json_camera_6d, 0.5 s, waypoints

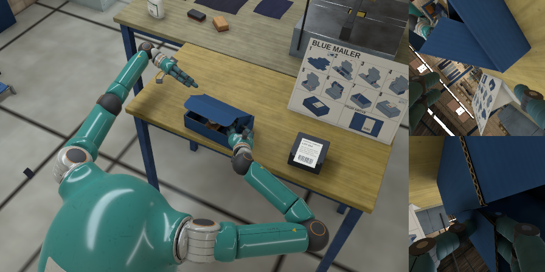R 131 -37 1440, 2 -54 84, -97 -23 -12, 0, tips 0 -8 144, 12 7 146, -12 6 147. L -50 -211 1555, 79 59 -14, 19 -2 98, 92, tips 0 55 146, 12 -53 147, -12 -53 147. Base. Camera 1976, -1 -64 -77
{"right": {"position": [0.131, -0.037, 1.440], "rotation": [-0.261, 0.806, 0.531, -0.965, -0.232, -0.123], "gripper": 0.000, "thumb": [0.000, -0.008, 0.144], "index": [0.012, 0.007, 0.146], "middle": [-0.012, 0.006, 0.147]}, "left": {"position": [-0.050, -0.211, 1.555], "rotation": [-0.578, 0.806, 0.127, 0.186, -0.022, 0.982], "gripper": 0.092, "thumb": [0.000, 0.055, 0.146], "index": [0.012, -0.053, 0.147], "middle": [-0.012, -0.053, 0.147]}, "base": [0.000, 0.000, 0.000]}

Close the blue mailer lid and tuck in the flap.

{"right": {"position": [0.131, -0.036, 1.443], "rotation": [-0.263, 0.811, 0.523, -0.965, -0.231, -0.127], "gripper": 0.000, "thumb": [0.000, 0.005, 0.139], "index": [0.012, -0.013, 0.134], "middle": [-0.012, -0.018, 0.133]}, "left": {"position": [0.034, -0.166, 1.535], "rotation": [-0.582, 0.804, 0.121, 0.184, -0.014, 0.983], "gripper": 0.092, "thumb": [0.000, 0.055, 0.146], "index": [0.012, -0.054, 0.147], "middle": [-0.012, -0.054, 0.147]}, "base": [0.000, 0.000, 0.000]}
